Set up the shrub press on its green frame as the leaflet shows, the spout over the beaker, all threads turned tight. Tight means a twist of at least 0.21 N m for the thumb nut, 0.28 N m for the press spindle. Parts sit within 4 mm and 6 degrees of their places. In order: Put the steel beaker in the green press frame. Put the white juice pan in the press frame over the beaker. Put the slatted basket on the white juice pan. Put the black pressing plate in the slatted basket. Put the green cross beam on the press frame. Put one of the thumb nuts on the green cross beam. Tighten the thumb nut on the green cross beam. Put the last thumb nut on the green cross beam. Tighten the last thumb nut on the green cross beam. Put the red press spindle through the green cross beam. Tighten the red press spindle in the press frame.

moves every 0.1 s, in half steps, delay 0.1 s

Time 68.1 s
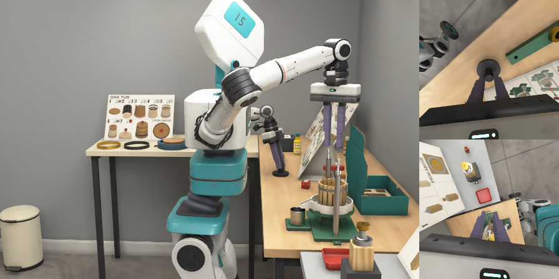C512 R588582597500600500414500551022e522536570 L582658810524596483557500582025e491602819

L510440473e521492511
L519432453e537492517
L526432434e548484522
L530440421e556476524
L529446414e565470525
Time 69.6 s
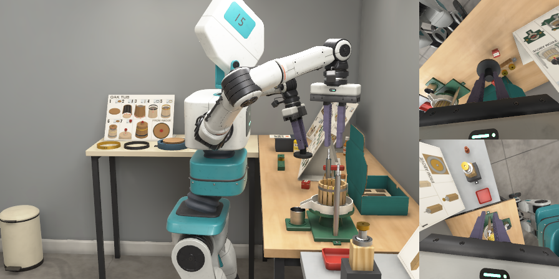C512 R588582597500600500414500551022e522536570 L596619746524596484557499582025e550565822

L493472397e582430439
L487476399e576432430
L483476398e568434425
L479478396e561436413
L477480397e554440406
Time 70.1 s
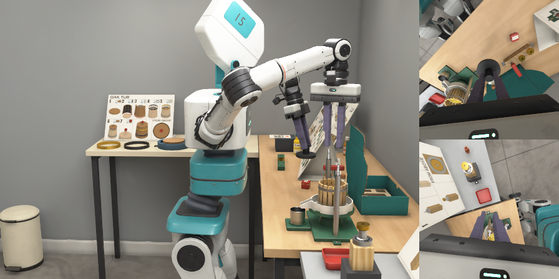C512 R588582597500600500414500551022e522536570 L593613719524596484556499583025e571546801

L475480398e544446402
L474482400e536452400
L474484400e529458397
L475486398e521464394
L480488394e515472393
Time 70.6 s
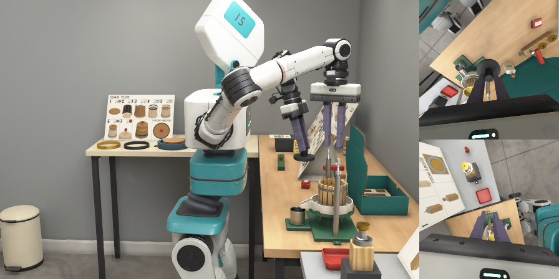C512 R588582597500600500414500551022e522536570 L586608691524596484556499583025e580533772

L489488395e510482397
L508490400e509494406
L527494408e508504417
L552500419e511516431
L571508431e514526445
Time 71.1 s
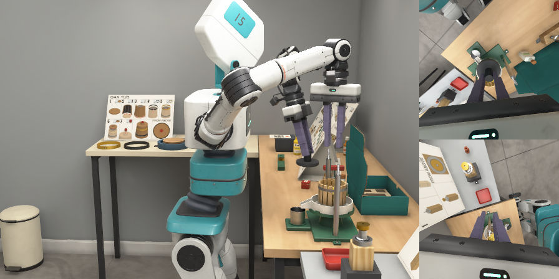C512 R588582597500600500414500551022e522536570 L587606664524596484557500582025e583532746

L577522452e518532462
L569534471e518532476
L548538486
L527534496
L512520500
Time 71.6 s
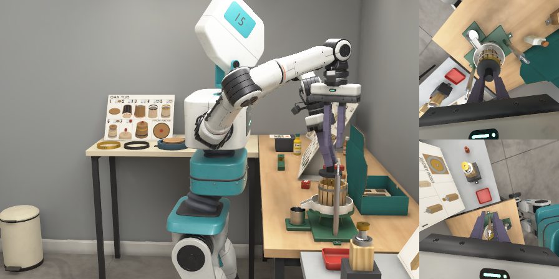C512 R588582597500600500414500551022e522536570 L603613653524596483557500582025e586539739

hold
L501500503
hold
hold
L499502502
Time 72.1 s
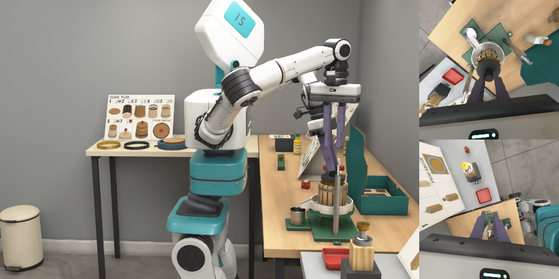C512 R588582597500600500414500551022e522536570 L604615654524595483557500582025e587540739

L499508502
L501518503
L502526501
L500528500
L498528499
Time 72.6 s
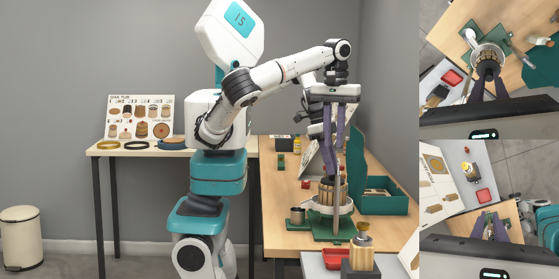C512 R588582597500600500414500551022e522536570 L604620654524596483557500582025e588542739

L500524500
L500520500
L499512502
hold
hold
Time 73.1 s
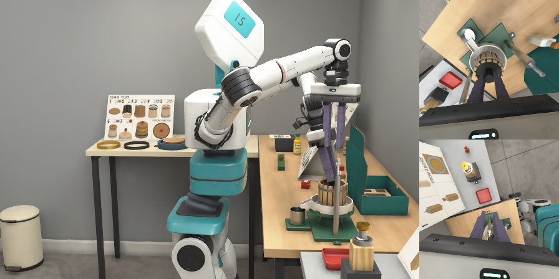C512 R588582597500600500414500551022e522536570 L603624654525595483557500582025e589543739

L500504500500500500517
hold
hold
hold
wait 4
L495476504
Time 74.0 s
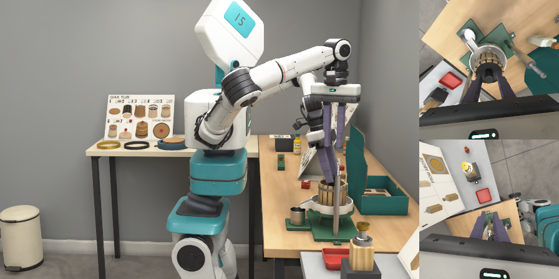C512 R588582597500600500414500551022e522536570 L603625654525595483557500582042e589543738

L489450510
L482428517
L476414522
L473410537
L474416555
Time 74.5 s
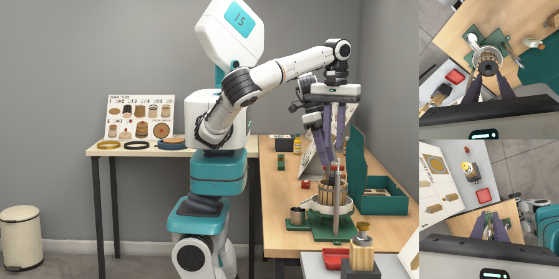C512 R588582597500600500414500551022e522536570 L598605660525595483557500582042e585534746

L479438572502502501500e480470571
L482462586e482484583
L488488599e486500596
L492510607e487514604
L497524608501500503500e486526606
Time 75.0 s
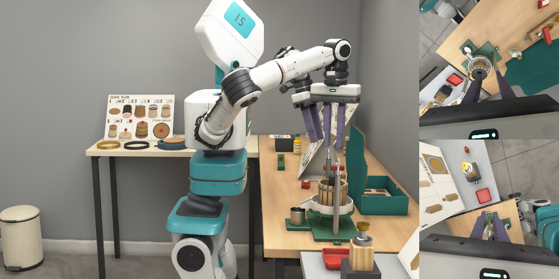C512 R588582597500600500414500551022e522536570 L594597683525595482557500582042e580532770

L498534606501502503504e481536602
L501542605
L501544605503500502506
L502542604
L502542604502500501503
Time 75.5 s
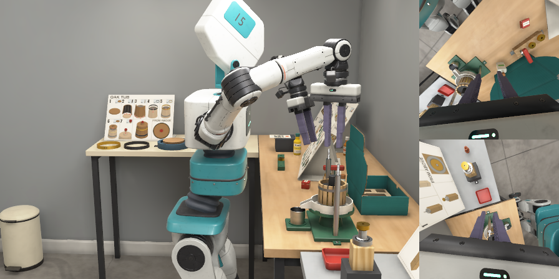C512 R588582597500600500414500551022e522536570 L594607712524596482558501581048e572545799

L504540605
L504538605502502501503e428564582
L502536604
L502534604503502499500
L502532606
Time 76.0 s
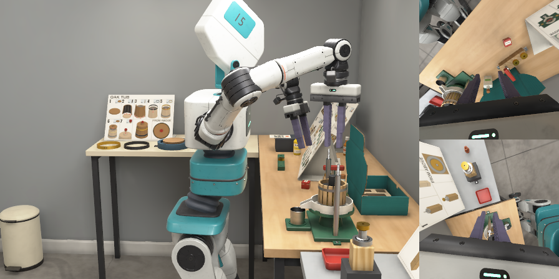C512 R588582597500600500414500551022e522536570 L595617740523596482560501580054e552564822

L502532606503502502505
L502530606503504502500
L501528608503506502500
L501526608503508502500
L501524608503510502500e430548505
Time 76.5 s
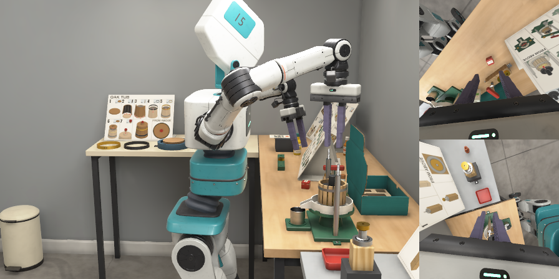C512 R588582597500600500414500551022e522536570 L596625770521596482564501577059e527582829

L499524609503510502500e444542497
L499522609503512502500e453532496
L497520610505516503500e464522496
L495520611507520504500
L495518611508522503500
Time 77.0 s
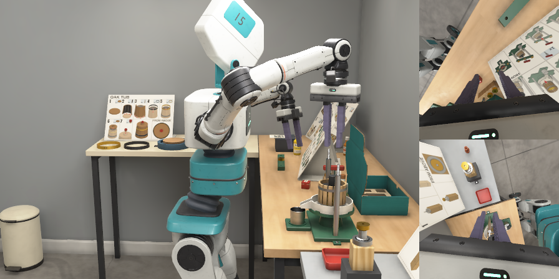C512 R588582597500600500414500551022e522536570 L594632799515597481574501567059e515590828

L493516610508526503500
L492514612509528504500e506496502
L492514612511532505500e515494503
L492516612511536505500e519490503
L490520611511540505500e519484503
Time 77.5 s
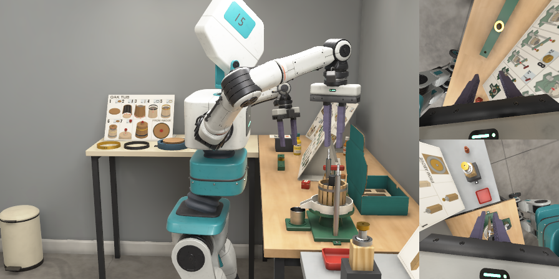C512 R588582597500600500414500551022e522536570 L592636829507599485590501544059e515589828

L489528609514546504500e519482503
L489536605517550504500e518484502
L492548593518552502500e518490502
L495556573517550499500
L498552547514540500500
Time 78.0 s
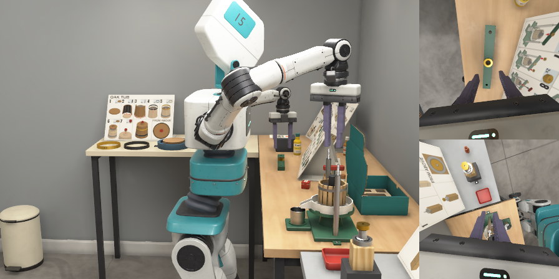C512 R588582597500600500414500551022e522536570 L588648855500600495600500500059e519586829

L500542522510526499500
L503524507506512499500
L502508501503504499500
hold
L502498501501500498500
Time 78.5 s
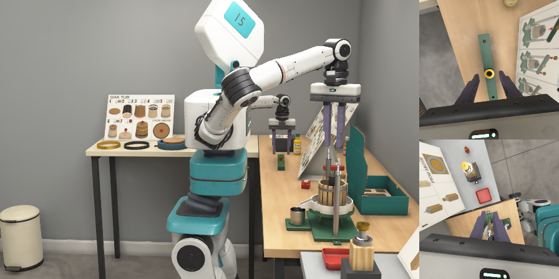C512 R588582597500600500414500551022e522536570 L588654858499600500599501487059e519586829

hold
L500502500
L501512498
L501522498
L502528501
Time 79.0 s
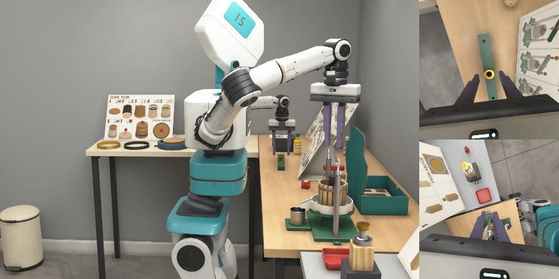C512 R588582597500600500414500551022e522536570 L588657858500600500599500487059e519586829

L502530501
L500530500
L500530500
L500526500
L500520500
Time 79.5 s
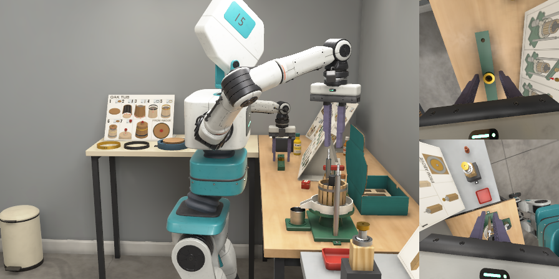C512 R588582597500600500414500551022e522536570 L588665858500600500599500487059e520585829

L500512500
Le498508499
hold
L500500500500500500460
L498500499500500500460
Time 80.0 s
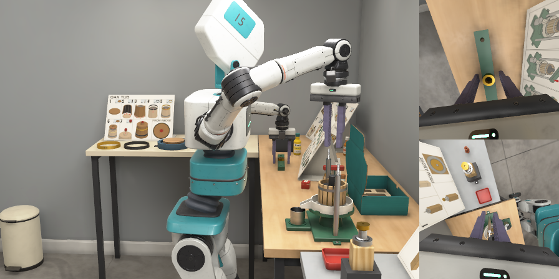C512 R588582597500600500414500551022e522536570 L588666858500600500599500487059e520586829

L500500500500500500460
hold
L500500500
hold
L500500500500500500460
L500500500500500500467
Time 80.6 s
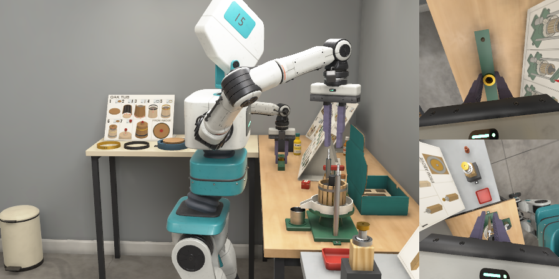C512 R588582597500600500414500551022e522536570 L588666858500600500599500487034e520586829

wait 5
L501480498
L502462494
L509454475500498500500
L515452455500494500500
L524450434500492500500
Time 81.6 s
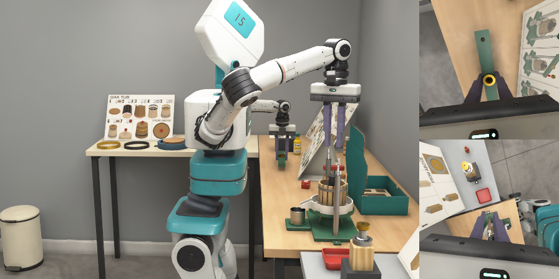C512 R588582597500600500414500551022e522536570 L589659854500600500599500488034e519586829

L528450420500492500500
L533446416500494500500e514498500
L534442417498494499500
L534438417
L533436419497496501500
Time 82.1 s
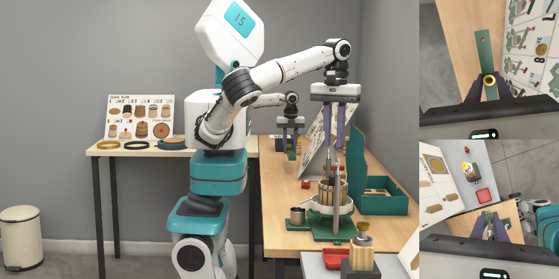C512 R588582597500600500414500551022e522536570 L597645833500600501600500495034e523584829

L534434422499496502500
L533434424500496500500
L533432424
L531432423498496499500
L530432421
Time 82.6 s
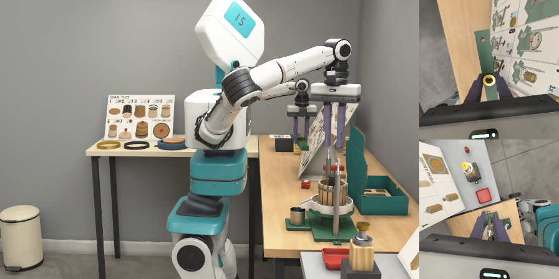C512 R588582597500600500414500551022e522536570 L606627812500600501600500499034e537576828

L527434422500496500500
L526434419500496500500
L525436418e554452475
L523438417498496499500
L518440417498494499500
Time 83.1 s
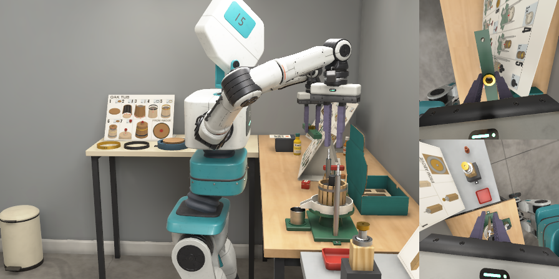C512 R588582597500600500414500551022e522536570 L613610790500600500600500502034e552565822

L513444413500494500500
L511448409500496500500
L505452403500494500500e543454459
L499458402498492499500e537454457
L492464402498492499500
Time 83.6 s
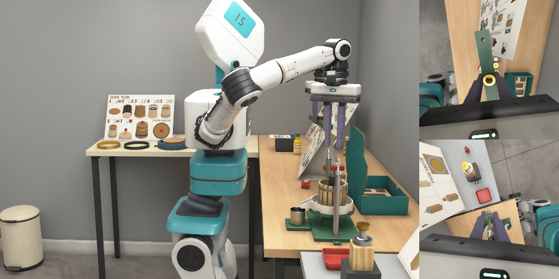C512 R589582597500600500414500551022e522536570 L616596765500600501600500509034e564553810

L488472401500492500500
L486478405500490500500
L482484410497490501500
L483492431497490501500e517476466
L486498455500492500500e510482478
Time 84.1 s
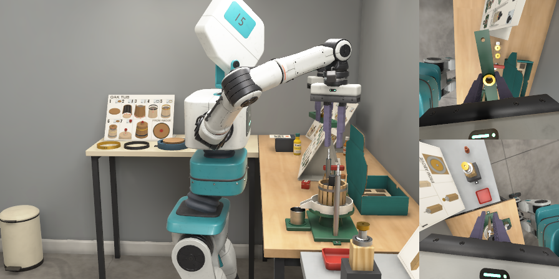C512 R588582597500600500414500551022e522536570 L612590739500600500598500518034e573545798

L493498478e504492491
L497498493498498499500e501500498
Le499500502
hold
B500500499
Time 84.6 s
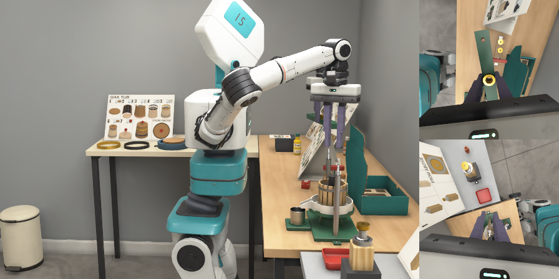C512 R588582597500600500414500551022e522536570 L611591735500600500598500521034e573544797

B498500492
B496500479
R497500498 B493500464
L499496497 B490500451
R497500498 B487501441
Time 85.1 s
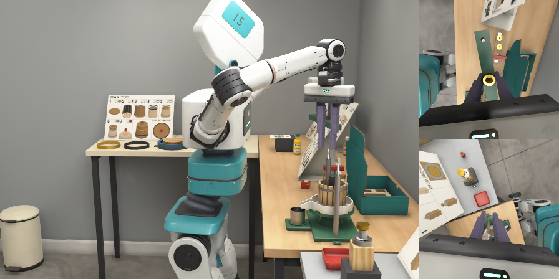C512 R578582591500600500418500557022e506536569 L612591727500600500599500514034e580544790

R496500498500502500500 L499496497 B486501433
B485501429
B485501429
B486501432
R499498502 B487501438
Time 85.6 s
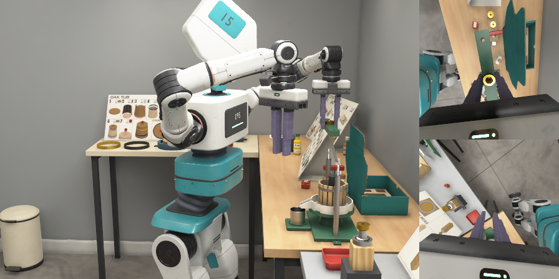C512 R541582576500600500436500577022e466536573 L609591699500600500599500488034e595544767

B489501447
B491500458
B494500472
R502500500 L500498502 B498500487
R504500502 L502498504
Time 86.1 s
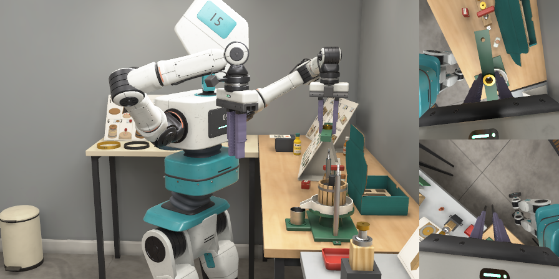C512 R517582572501600500449500586022e445536580 L603590682500600500596500472034e600544754

hold
R502500500500498500500
hold
R498500500500500500500
hold
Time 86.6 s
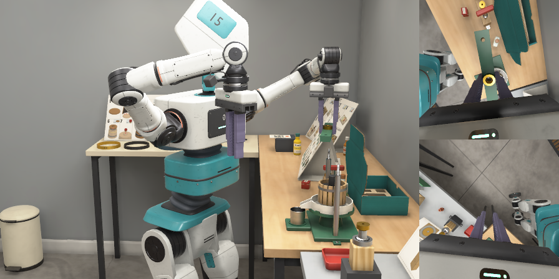C512 R518582572500600500449500586022e446536580 L604591682500600500596500472034e600544755

L500498500
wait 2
L500498476500494500500
L500500450500488500500
L498502424500480500500
L497506408500474500500
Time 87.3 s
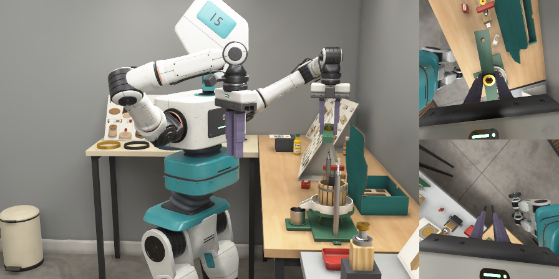C512 R518582572500600500449500586022e446536580 L604591675500600500598500478034e601542745

L497518408500480500500
L496530415498488498500
L496534444498494498500
L498530472
L501518492
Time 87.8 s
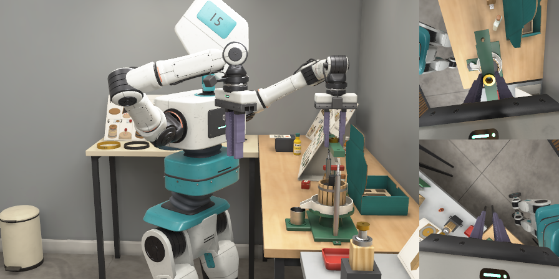C512 R518582572500600500449500586022e446536580 L603598655500600501600500492034e600543728

hold
hold
L498496500
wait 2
L500500500
L500504500500500498500
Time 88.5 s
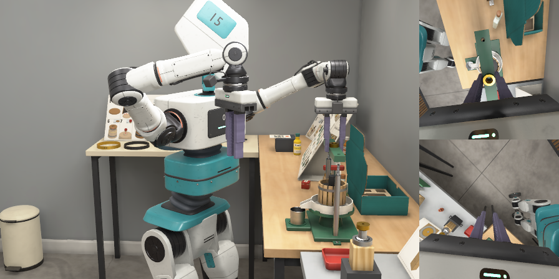C512 R518582572500600500449500586022e446536580 L603600654500600500600500492034e601543729

L500510502e500498504
L500512502e500498504
L500510500
L500514500
L500530500
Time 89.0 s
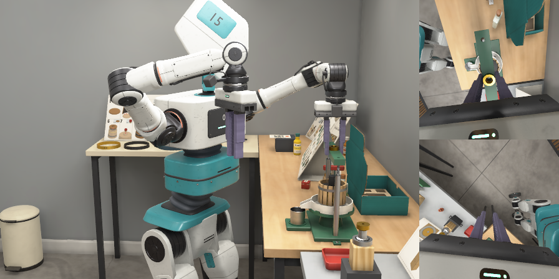C512 R518582572500600500449500586022e446536580 L603603654501600500600499492034e601544729

L500542500
L500536500
L498522500
L498508500
L500500500
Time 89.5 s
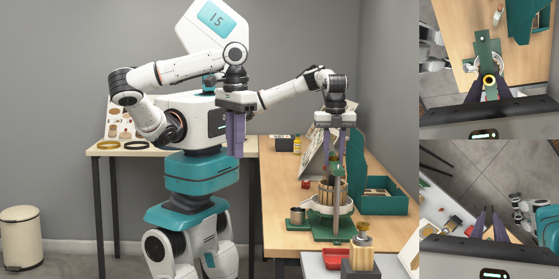C512 R518582572500600500449500586022e446536580 L603612654501600500600499492034e602547729

hold
hold
L500502500500500500518
hold
hold
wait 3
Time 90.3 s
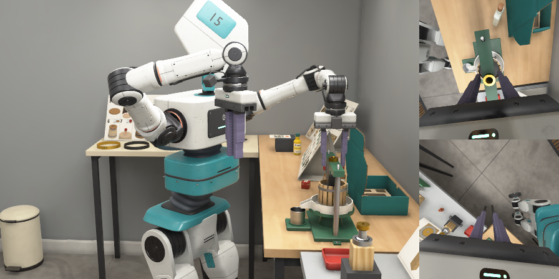C512 R518582572500600500449500586022e446536580 L603612654501600500600499492052e603547729

hold
hold
L500478500
L500454500
L500434502500498500500
L501426508
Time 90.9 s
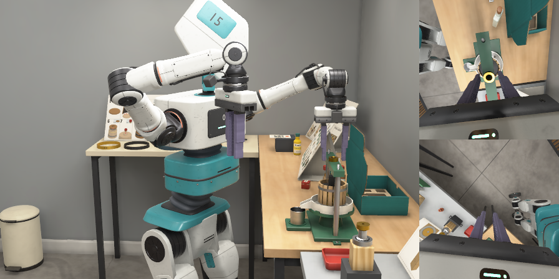C512 R518582572500600500449500586022e446536580 L603604655501600500600499492052e601544729

L508422525500498500500
L512428547500496500500e489470537
L519444572500496500500
L521462592500494500497
L520484602500494500500
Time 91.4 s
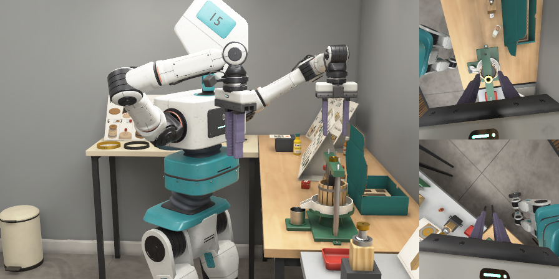C512 R518582572500600500449500586022e446536580 L607587669501600499600499496052e599539742

L510504603502494500500
L493528592502494502494
L478550579502494502491
L471568570502492500500e492538576
L467578566502492500500e488542573
